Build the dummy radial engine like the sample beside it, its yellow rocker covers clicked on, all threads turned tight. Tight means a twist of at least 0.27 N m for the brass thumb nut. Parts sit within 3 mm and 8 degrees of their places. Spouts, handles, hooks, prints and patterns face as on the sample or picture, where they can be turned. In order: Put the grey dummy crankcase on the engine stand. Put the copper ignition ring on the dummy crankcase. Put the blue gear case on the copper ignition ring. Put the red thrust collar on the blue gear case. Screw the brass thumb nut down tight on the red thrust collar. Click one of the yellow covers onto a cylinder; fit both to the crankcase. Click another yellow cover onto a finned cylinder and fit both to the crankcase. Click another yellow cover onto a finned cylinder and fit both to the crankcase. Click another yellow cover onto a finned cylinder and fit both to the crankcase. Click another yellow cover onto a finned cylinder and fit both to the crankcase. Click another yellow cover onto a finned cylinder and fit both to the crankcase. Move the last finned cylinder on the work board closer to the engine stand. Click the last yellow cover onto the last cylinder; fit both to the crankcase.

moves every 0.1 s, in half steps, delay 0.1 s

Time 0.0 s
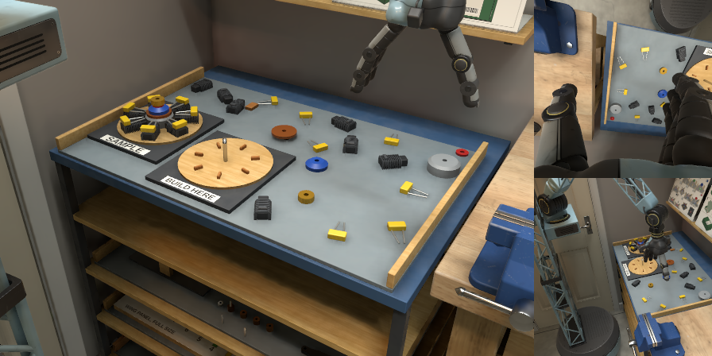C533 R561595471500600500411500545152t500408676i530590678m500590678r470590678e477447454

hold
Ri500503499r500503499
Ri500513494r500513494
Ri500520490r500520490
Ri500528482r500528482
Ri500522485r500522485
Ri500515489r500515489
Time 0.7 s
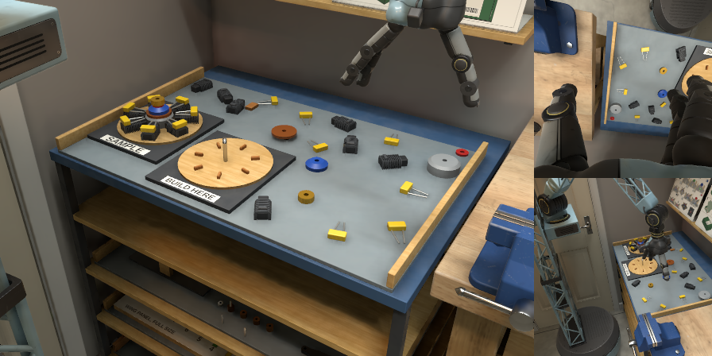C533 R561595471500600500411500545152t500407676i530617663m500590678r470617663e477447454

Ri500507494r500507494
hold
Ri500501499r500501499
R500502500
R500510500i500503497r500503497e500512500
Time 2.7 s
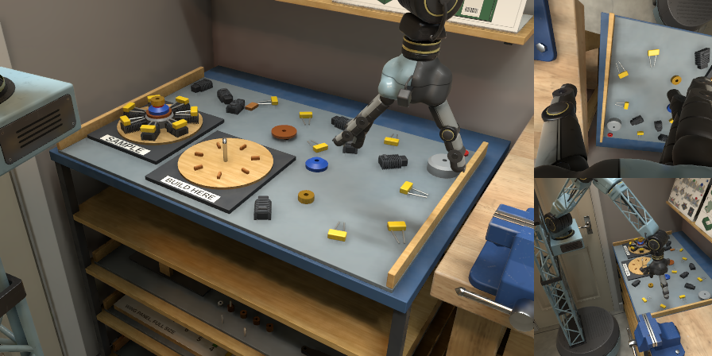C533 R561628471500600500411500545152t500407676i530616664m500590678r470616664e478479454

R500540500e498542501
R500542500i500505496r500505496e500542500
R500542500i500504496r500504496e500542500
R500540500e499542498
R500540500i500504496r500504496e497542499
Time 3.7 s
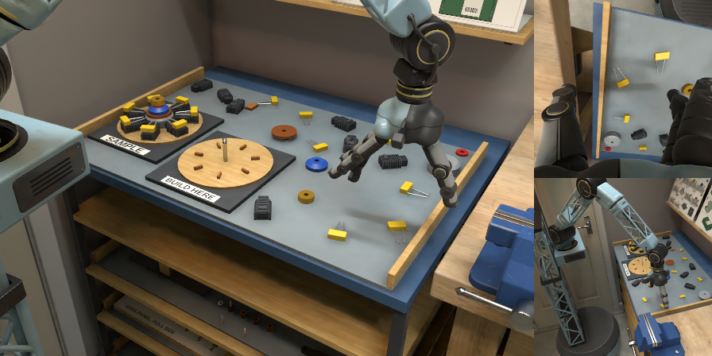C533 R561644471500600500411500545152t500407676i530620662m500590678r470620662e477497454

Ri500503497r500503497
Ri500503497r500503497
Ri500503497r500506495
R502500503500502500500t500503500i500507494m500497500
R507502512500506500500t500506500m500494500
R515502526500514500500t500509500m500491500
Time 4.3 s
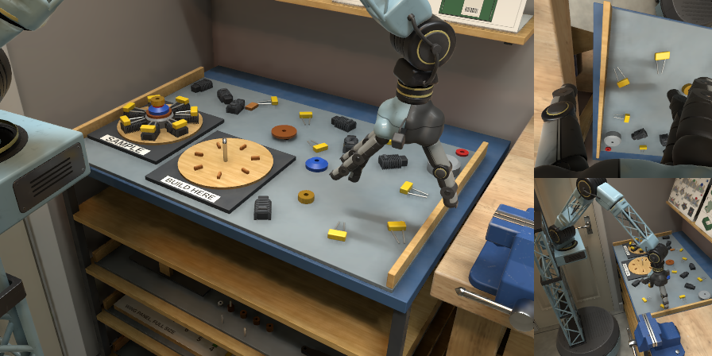C533 R561645472500600500411500546152t500409676i530620662m500588678r470623659e478498455

R528504544500524500500t500510500m500490500
R538508561500534500500t500510499m500490499
R550514580500542500500t500509499m500489499
R555518589500548500500t500507500m500489500
R558520591499550498500t500506500m500489500
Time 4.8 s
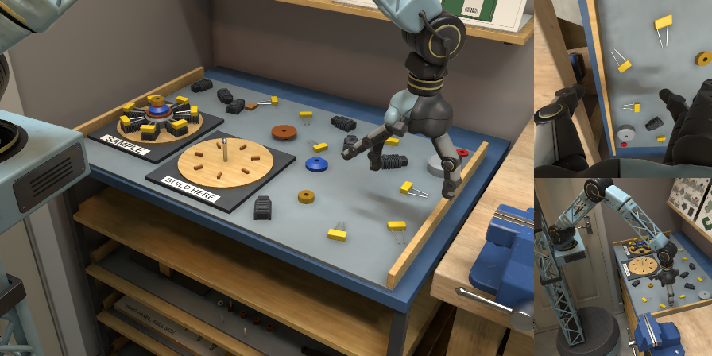C533 R571646486500600500428500569125t500423676i530625657m500572678r470624657e483507467

R557520589499550498500t500506500m500489500
R557518592500550500500t500507500m500489500
R556520590500548500500t500508500m500495500
R557520589501548497500t500509499m500495500
R557520589501548497500t500509500
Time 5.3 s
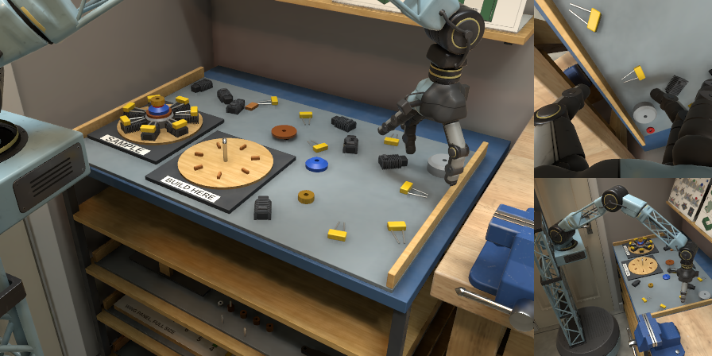C533 R585651509499600500465500594103t500432676i530625657m500558678r470624657e490527484

R558518586501548497500t500509500m500497500
R553520582501546497500t500505501i500499501m500487500r500499501
R547516572499540498500t500498500i500499500m500499500r500500499
R537512559502532499500t500500499
R527508538502522499500t500503499i500501499
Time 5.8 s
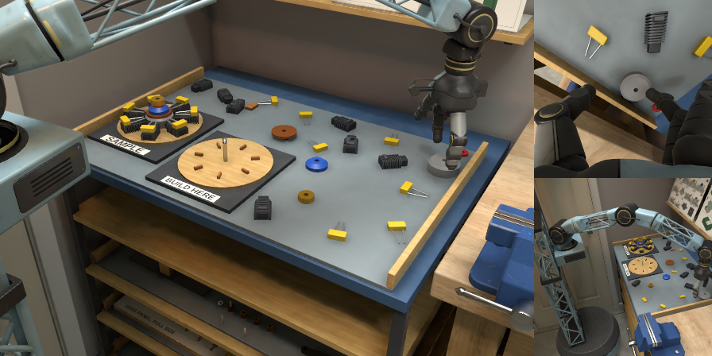C533 R599655530499600499504501600088t500439676i530623659m500551678r470623659e496554494

R516506519502512499500i500505496r500505496
R507502508i500505496r500505496
hold
hold
hold
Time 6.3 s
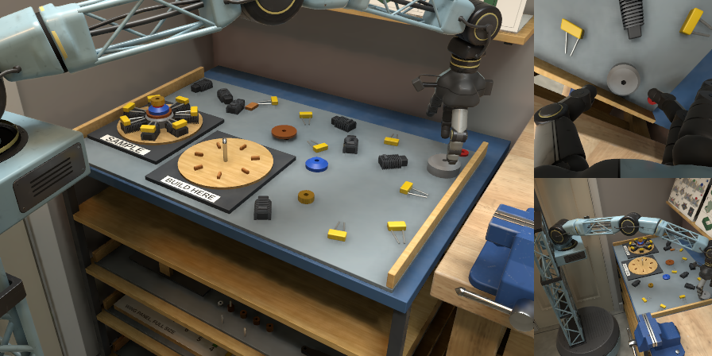C533 R602657534500600500512500599089t500442675i530624658m500555678r470624658e497561494

hold
R498512501
R497528499
R497544499
R499550498
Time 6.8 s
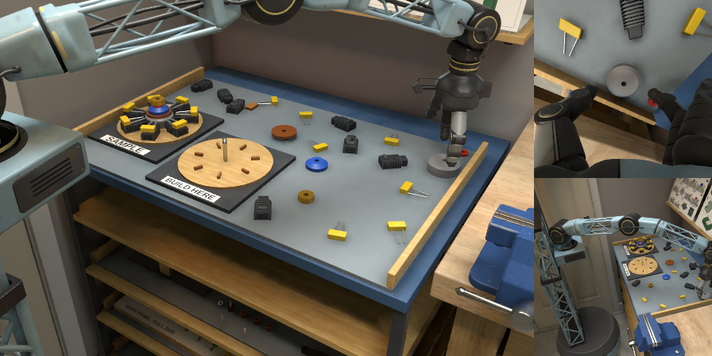C533 R601660534500600500512500599089t500442675i530623658m500555678r470625657e497563494

R497548499
R500536500
R500524500
R500518500
R500510500
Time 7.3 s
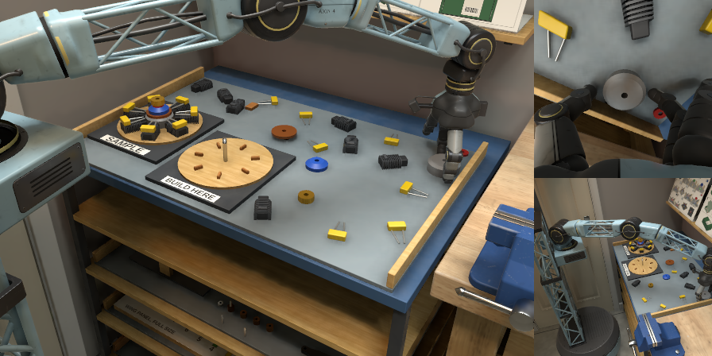C533 R601670534500600500512500599089t500442675i530623658m500555678r470625657e498568494

hold
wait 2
Rm500501501
hold
Rm500502501
hold
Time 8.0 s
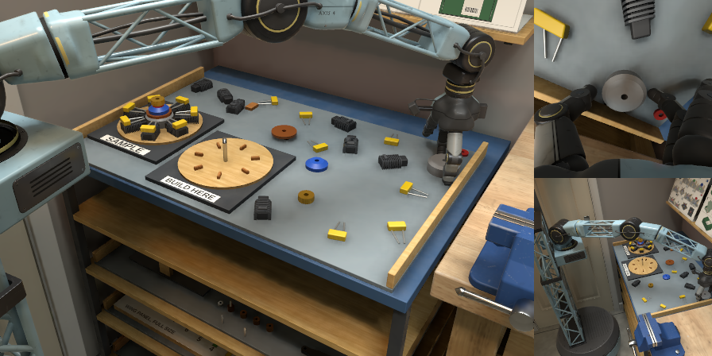C533 R601670534500600501511499599089t500443675i530623658m500554678r470625657e498568494

hold
R497494499
R497486499t500502500m500499500
R500484500t500505501m500496500
R500492500
Rt500505500m500495500
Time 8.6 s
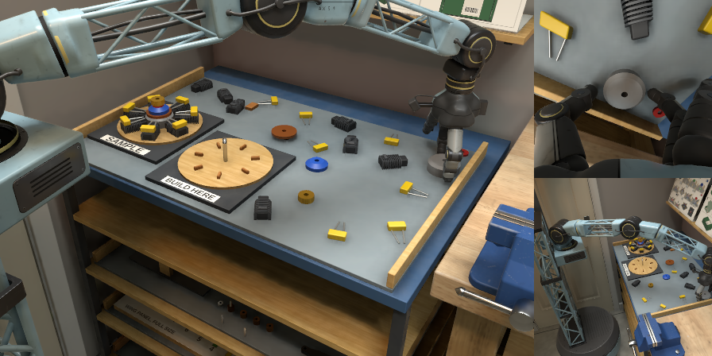C533 R601668534500600500512500599084t500446676i530623658m500552678r470625657e498567494

Rt500504500m500495500
Rt500504500m500495500
Rt500505500m500495500
Rt500505500m500495500
Rt500505500m500495500
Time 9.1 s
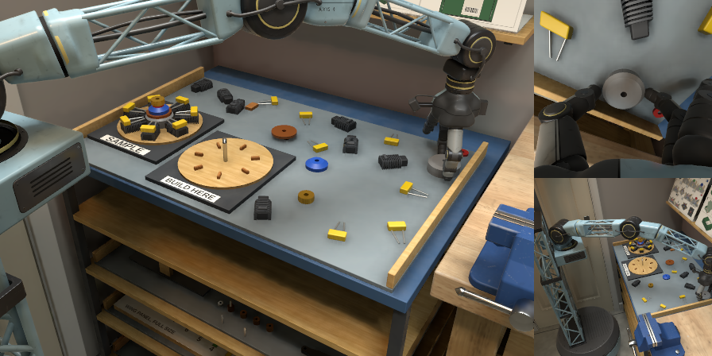C533 R601668534500600500512500599071t500451676i530623658m500546678r470625657e498567495

Rt500505500m500495500
Rt500502499i500501499m500496499
Rt500508499i500498501m500487498r500497503
Rt500513498i500495505m500479496r500493506
Rt500515497i500492507m500477495r500493506
R500498500t500517497i500492506m500477495r500492506
R500490500i500492506m500477495r500492506
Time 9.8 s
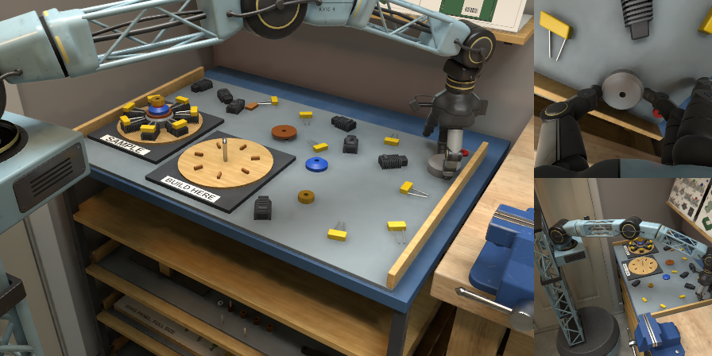C533 R601668534500600500512500599065t500454676i530616664m500542678r470619662e498567494

R497480499i500493505r500492506
R488462500i500494504r500492505
R475446501i500497502r500492505e478424518
R457432502500498500500i500497501r500493505e462394527
R441430502i500497501r500492505e453380523
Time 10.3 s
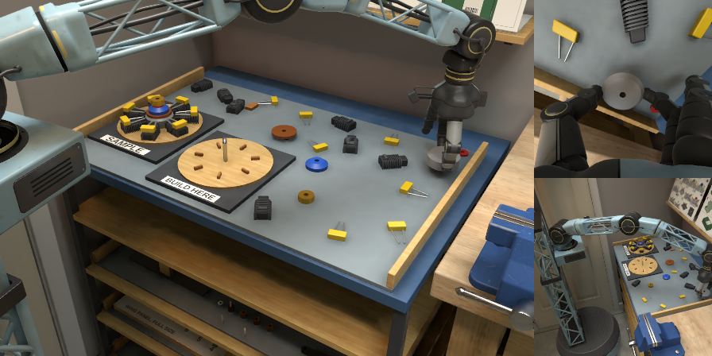C533 R598660534500600500512500599065t500454676i530607671m500542678r470607670e493552497

R427434502498496501500i500497502r500495503
R417440500498496501500i500494503r500501499
R404450503498494501500i500494503r500501499
R393462503i500497501r500499500
R385476503498494501500i500497501
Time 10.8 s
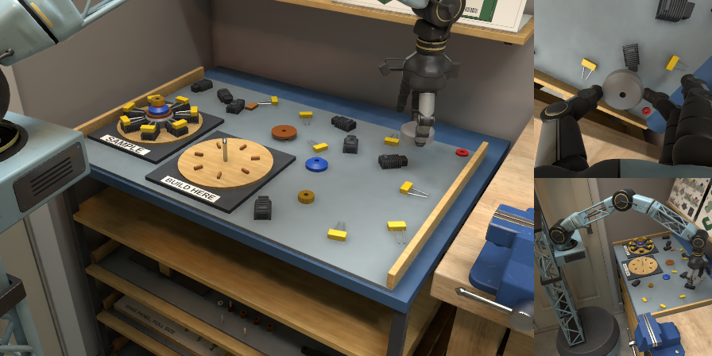C533 R577645535501600500508500600065t500454676i530600674m500542678r470603673e478521500

R385490503498494501500i500496502r500497501
R385498503499494503500i500495502r500496502
R385500503499496503500
R387498502499496503500r500496502
R385498503498494501500e436444505
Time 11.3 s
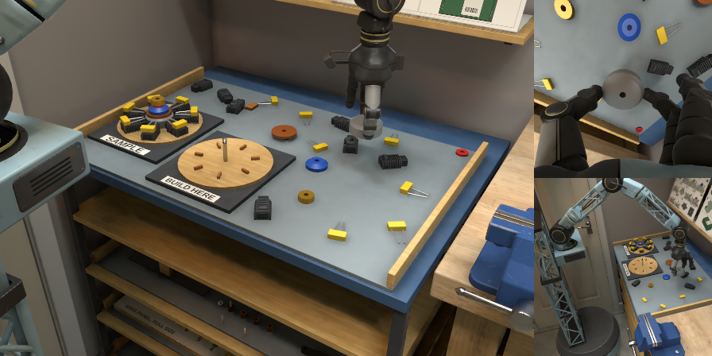C533 R548643536501600500503500600065t500454676i530595676m500542678r470597675e462501501

R385500503498494501500e436448505
R384500504501494502500e438452502
R385498503501494502500e441454498
R386498500e442458497
R387500502498496501500
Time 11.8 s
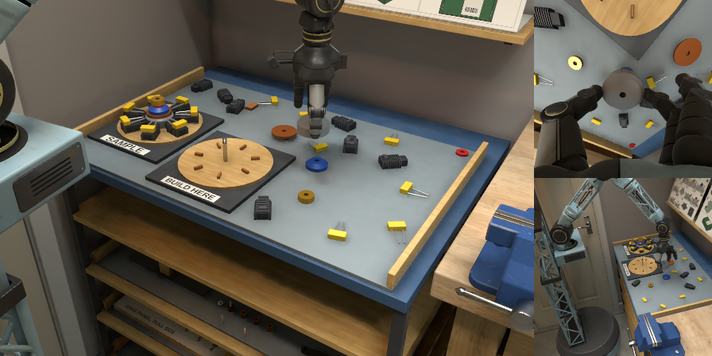C533 R519643536501600501498499600065t500454676i530594676m500542678r470596676e446488501

R385500503498494501500
R385500503498494501500
R385498503499494503500
R392498501499494503500
R403500501
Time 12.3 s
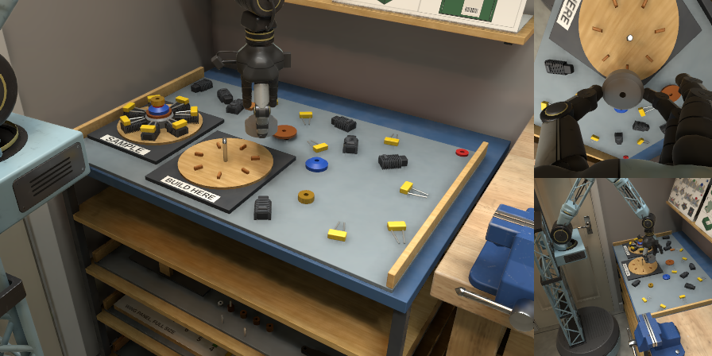C533 R489643537500600500494500600065t500454676i530594676m500542678r470595676e431480499

R424500501498498501500
R447500501500498500500
R472500500
R490500499
hold
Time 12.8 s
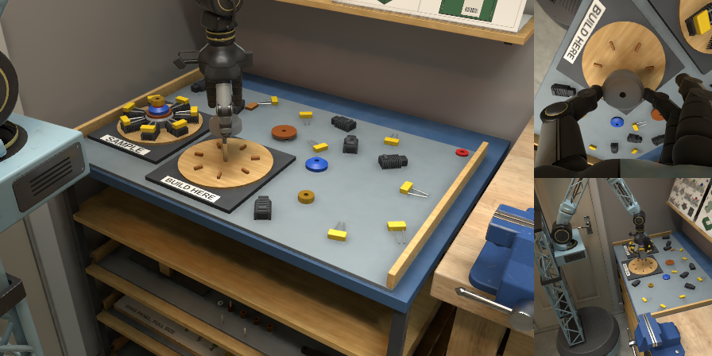C533 R474643537501600500492500600065t500454676i530594676m500542678r470595676e425477499

hold
hold
hold
R498510501
R497518502
R497524502
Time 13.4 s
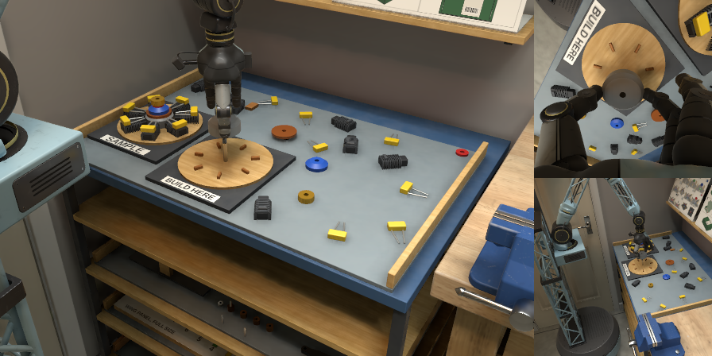C533 R474645538500600500492500600065t500454676i530594676m500542678r470595676e426478500

R498524501
R500520500
R500512500
R500508500
R500506500
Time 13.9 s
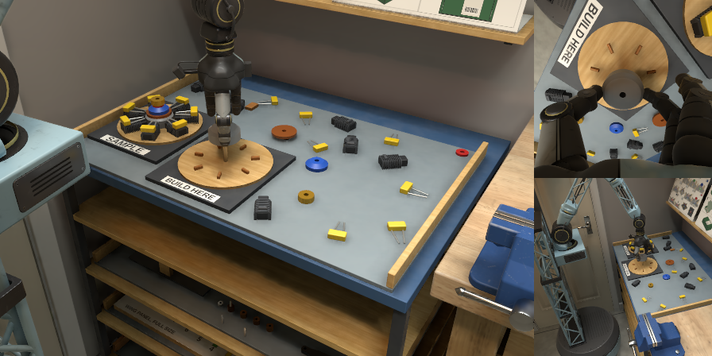C533 R474649538500600500492500600065t500454676i530594676m500542678r470595676e428480502

R500506500
R500504500
R500502500
hold
hold
R500514500
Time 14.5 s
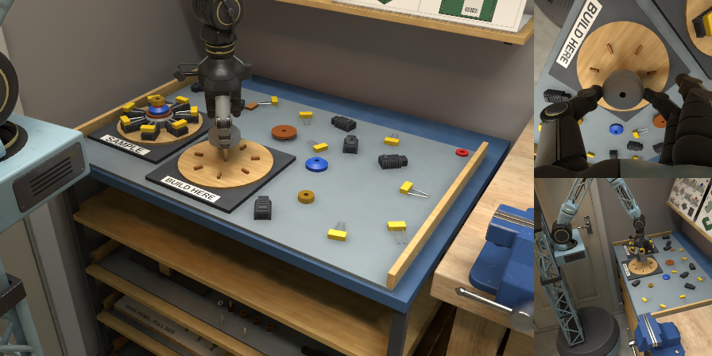C533 R474650538500600500492500600065t500454676i530594676m500542678r470595676e429481503

R500530500
R500546500
R499550498
R499546498
R499538498
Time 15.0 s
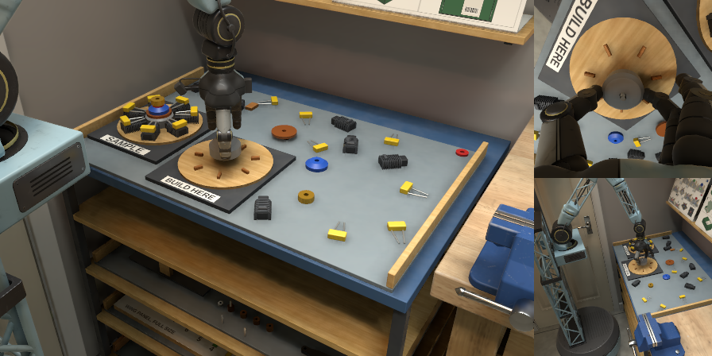C533 R474661538500600500492500600065t500454676i530595676m500542678r470595676e435487508

R500524500
R500514500
R500506500
hold
R500502500
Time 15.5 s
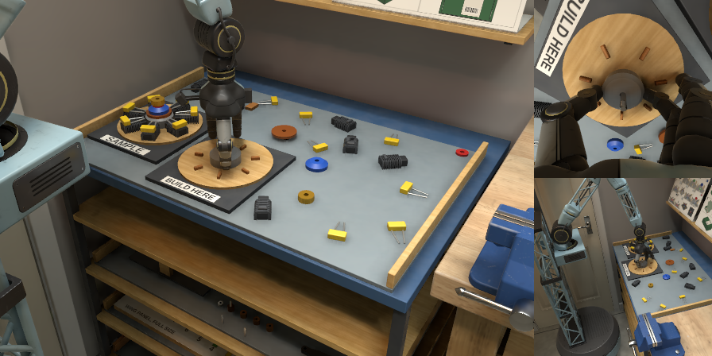C533 R474664538500600500492500600065t500454676i530595676m500542678r470595676e437489510

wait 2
Rt500508499m500488498
R500500500t500499500m500499500
Rm500501500
Rt500499500
hold
R500498500t500499500m500501500
R500490500t500495500i500502499m500504500r500502499
R500482500t500497500i500510495m500503500r500510495
R500472500t500494500i500515492m500505500r500515492e481484491
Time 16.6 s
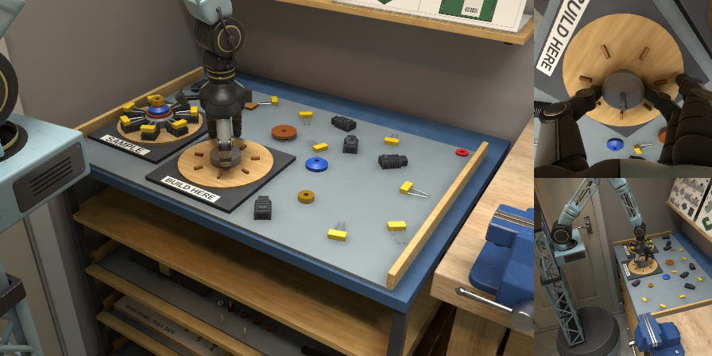C533 R474663538500600500492500600072t500451675i530595676m500547678r470596676e436488509

R500468500t500496500i500517490r500516490e478482490
R502470503t500497500i500516490r500515490e482484490
R508478509i500513490r500513490e490490494
R522488522498498501500i500511492r500511491e499504505
R534496538i500507494r500507494e507516517
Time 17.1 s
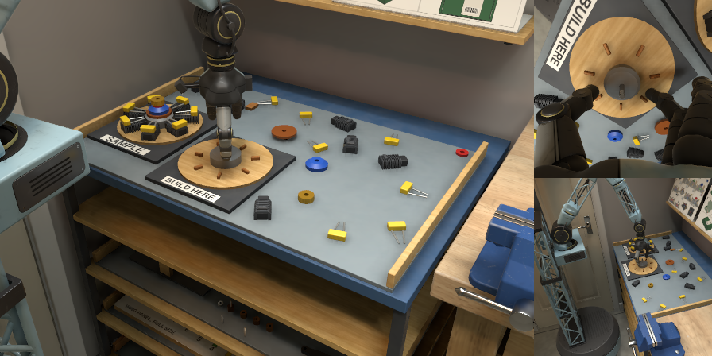C533 R475657539500600500491500600081t500446676i530618662m500550678r470619662e432485507

R552502560500498500500e516528528
R564502574i500501499r500502498e522536533
R571504581500498500500i500504496e527544538
R574506582500496500500i500505496e530550538
R575510584e532554539
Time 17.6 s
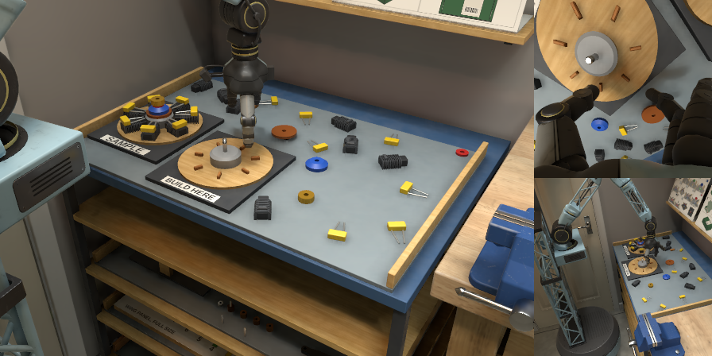C533 R490657556500600499490501599081t500447676i530622660m500550678r470624657e438495516

R572512583502498499500e531556537
R565512575502498499500i500501499e528552532
R554510561e525546527
R539506542502498499500
R522504526
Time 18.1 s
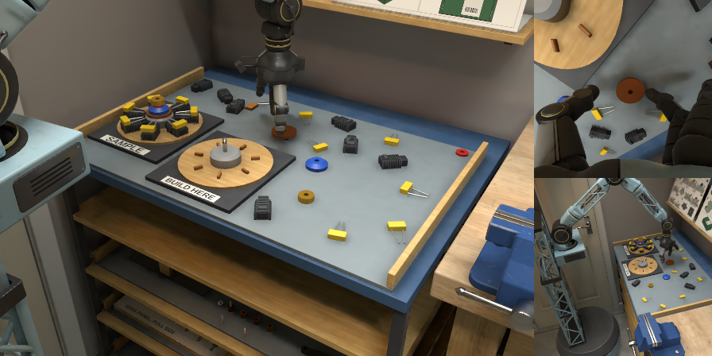C533 R507660574499600499487501599081t500447676i530625657m500550678r470624657e445508524

R510502513
hold
hold
hold
hold
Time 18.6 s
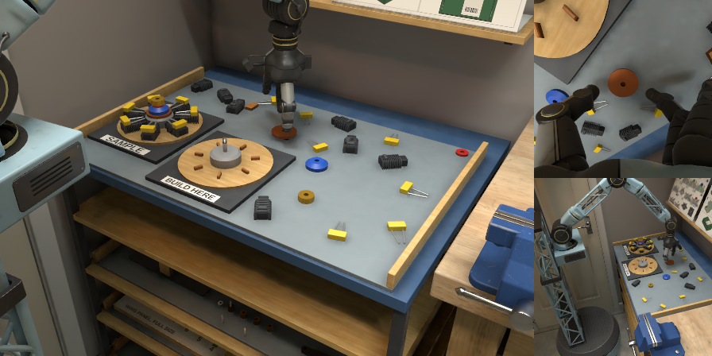C533 R509660577500600500487500599081t500447676i530625657m500550678r470624657e446509524

R502510499
R502522499
R502534499
R502538499
R502536499
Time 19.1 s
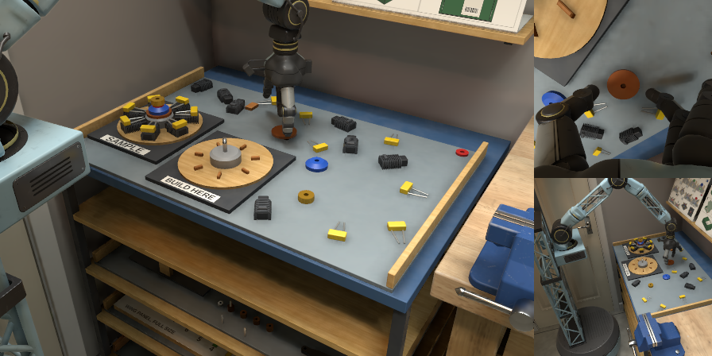C533 R509665577500600500487500599081t500447676i530625657m500550678r470624657e448513526

R502528499
R500518500
R499510498
R500504500
R500504500
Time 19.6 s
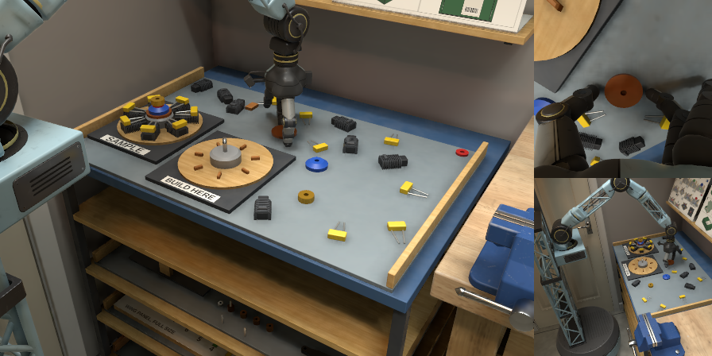C533 R509670576500600500487500599081t500447676i530625657m500551678r470624657e449515527

hold
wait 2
R499498498m500501501
R499492498t500502501m500498501
R500492500t500505500m500495500
hold
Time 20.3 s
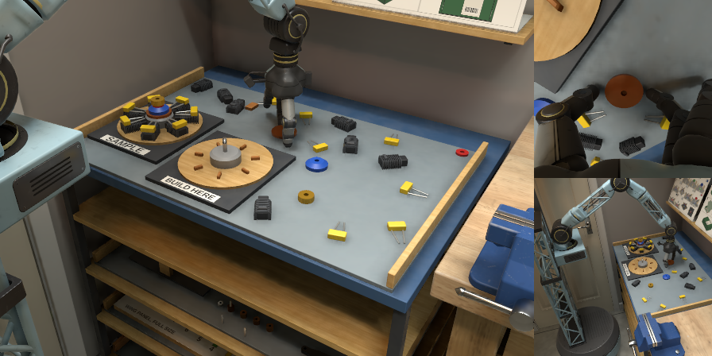C533 R509670576500600500487500599080t500447676i530625657m500550678r470624657e449515526

Rt500505500m500495500
Rt500505500m500495500
Rt500505500m500495500
Rt500505500m500495500
Rt500505500m500495500
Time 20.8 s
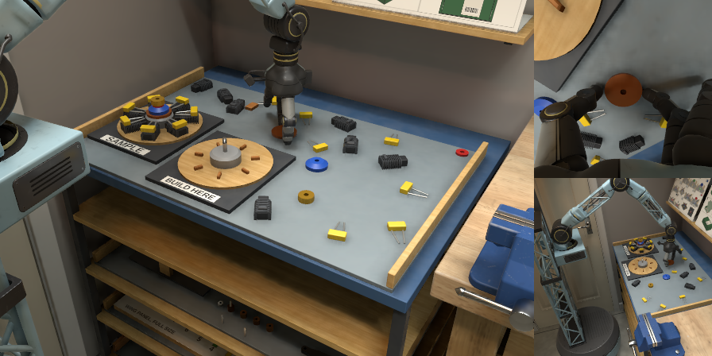C533 R509669576500600500487500599065t500454676i530625657m500543678r470624657e449515527

Rt500501500m500499500
Rt500503499i500498502m500494499r500499502
Rt500507499i500494505m500488498r500495505
Rt500510499i500493506m500484497r500493506
R500498500i500493506r500493506
R500492500t500511498i500492506m500485497r500492506
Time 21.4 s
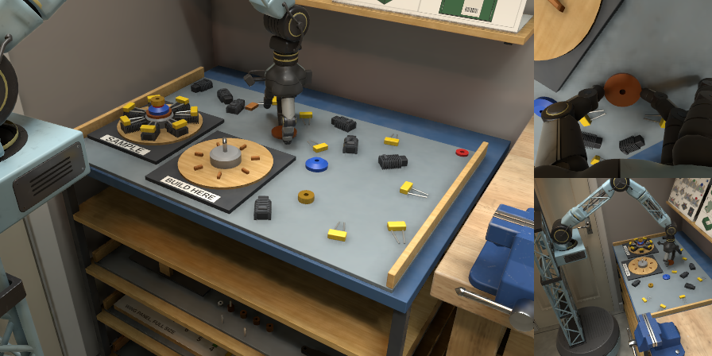C533 R509669576500600500487500599060t500456676i530619662m500540678r470619662e449515527

R499482498i500492506r500492506
R495462496i500492506r500492506
R489446490i500492505m500484497r500492505
R479428475r500492505
R463424457
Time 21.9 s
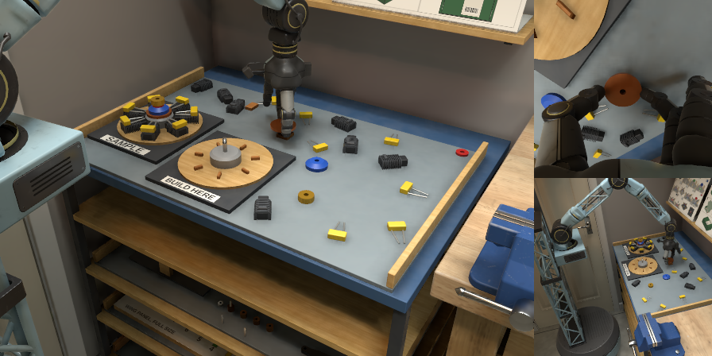C533 R508661575500600500487500599060t500457676i530608670m500540678r470608670e445506522

R447430438i500495503r500494503e452420454
R434446428i500494503e448424452
R428466422r500496502e453434451
R426480418r500495502e459442454
R424492415i500497501
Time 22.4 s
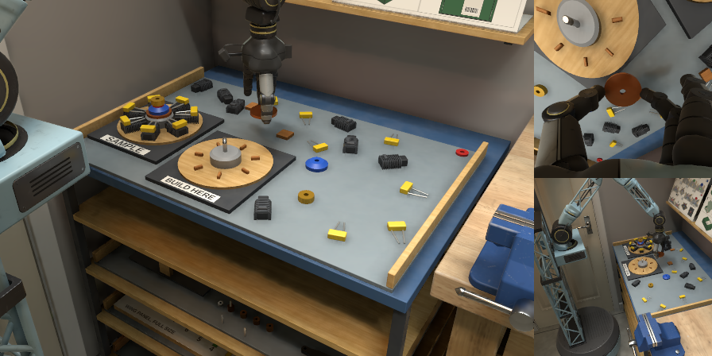C533 R493647558500600500487500599060t500457676i530600674m500540678r470600674e433488510

R425498416i500496501r500496502
R434500428
R447500441i500497501r500498501
R464500459
R479500475
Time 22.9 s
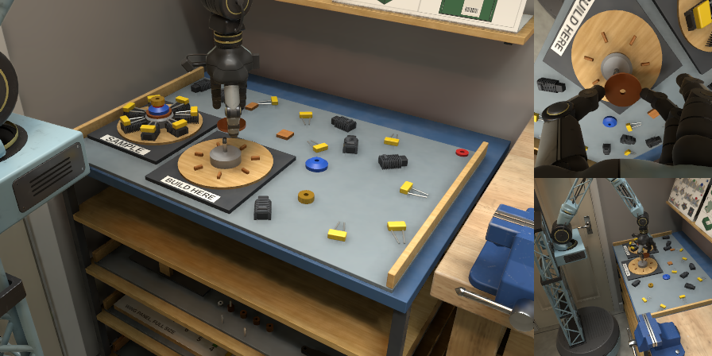C533 R476646540500600500487500599060t500457676i530595676m500540678r470595676e427479501

R491500489
hold
hold
hold
hold
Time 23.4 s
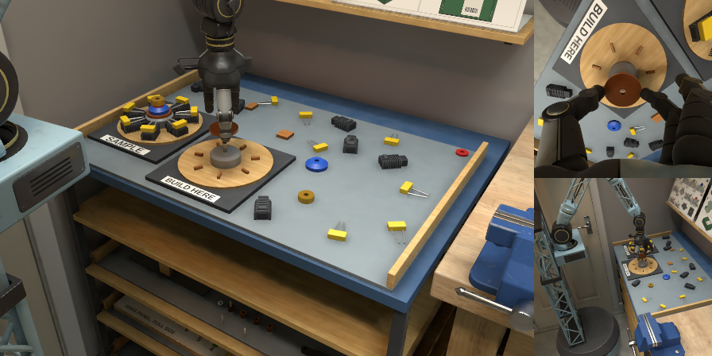C533 R474646538500600500487500599060t500457676i530594676m500540678r470595676e427478500

R498516501
R499532503
R501532502
R503518501
R502508499
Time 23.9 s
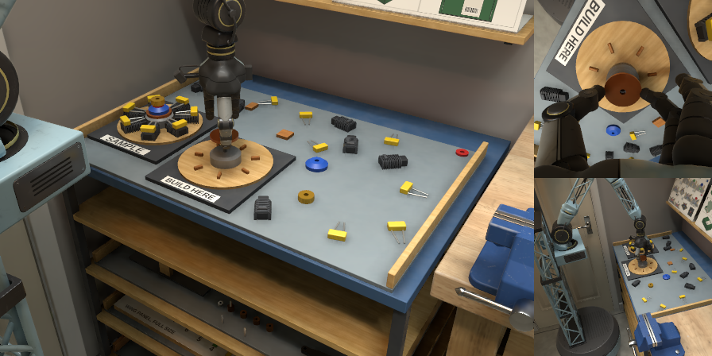C533 R474652538500600500487500599060t500457676i530594676m500540678r470595676e430482503

R500506500
R501506502
R500504500
hold
R500502500
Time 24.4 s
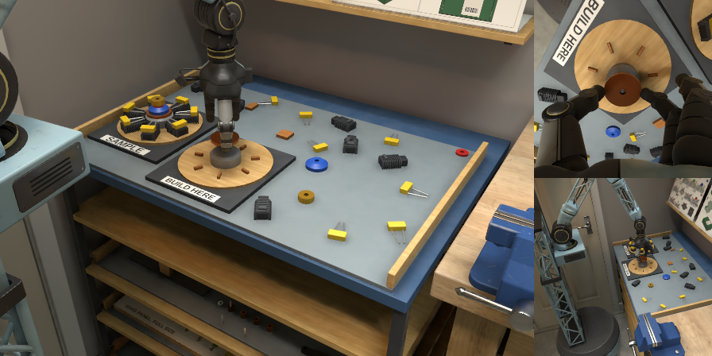C533 R474653538500600500487500599060t500457676i530594676m500540678r470595676e431482504

hold
hold
hold
R500512500
R500524500
R500532500
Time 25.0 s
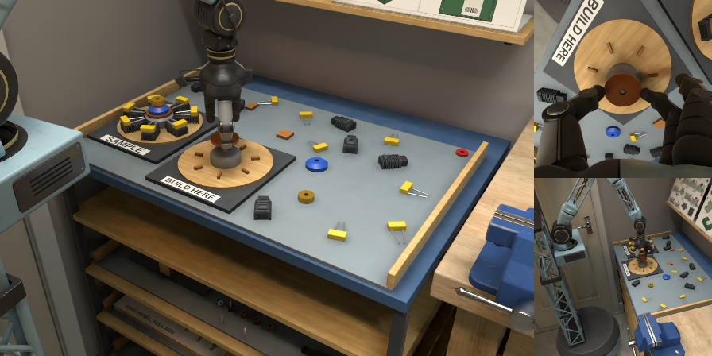C533 R474655538500600500487500599060t500457676i530594676m500540678r470595676e432484505

R500530500
R499522498
R499512498
R500506500
hold
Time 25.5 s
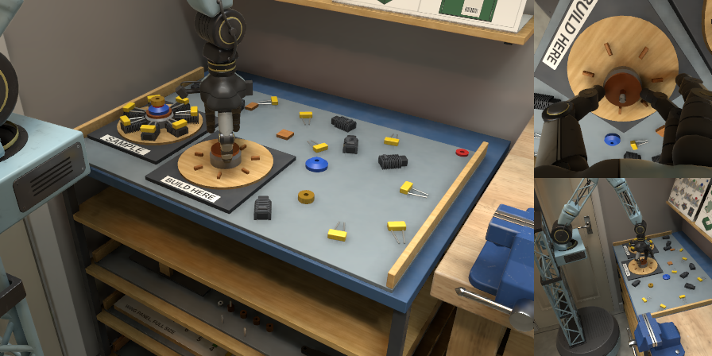C533 R474661538500600500487500599060t500457676i530594676m500540678r470595676e435487508

R500502500
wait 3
Rt500507500i500502499m500487498r500502499
Rt500494504i500510496m500503503r500510495
Rt500472506i500516491m500521505r500517491
Rt500457501i500523486m500543501r500517490
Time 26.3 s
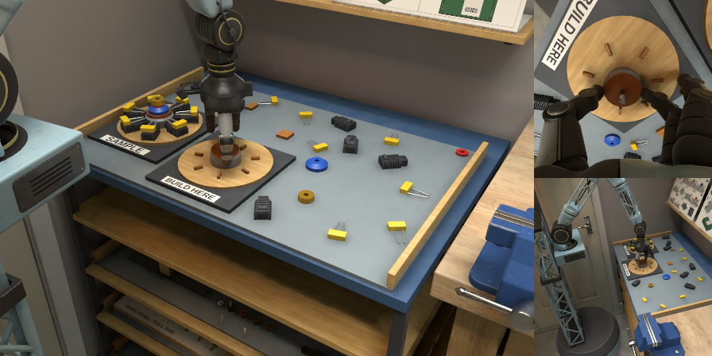C533 R474661538500600500487500599072t500450679i530603672m500545681r470603672e435487508

Rt500461498i500520486m500545497r500516489
Rt500474495r500514489
R500500500i500508493m500514497r500512491
Rt500493498
hold
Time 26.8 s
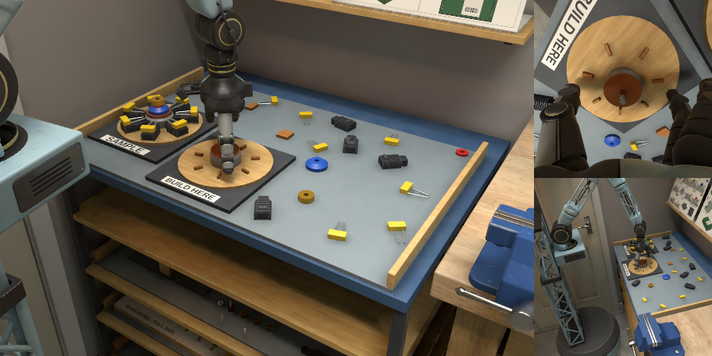C533 R474661538500600500487500599152t500411677i530624657m500590678r470624658e435487508

R500498500t500500499m500496500
R500494500t500505499m500492500
R500488500t500508499m500490499
R500486500t500510499m500490499
R503486501t500510500m500490500
